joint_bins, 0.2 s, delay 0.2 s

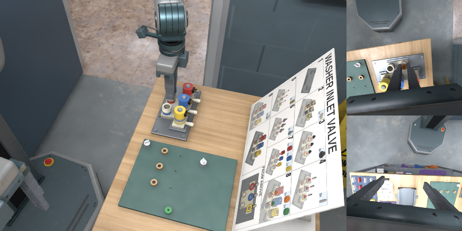R joints 100 56 -82 125 -75 100 -110, 475 -277 238, 0 0 -100, 0 100 0, 128. L joints 83 54 -90 117 -97 87 -111, 529 280 58, 0 0 -100, -10 100 0, 16. Torso joints 722. Camera 777 -346 776, -23 59 -78, 93 36 0

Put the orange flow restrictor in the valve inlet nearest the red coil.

128 128 128 128 128 128 128 255 128 128 128 128 128 128 128 46 128
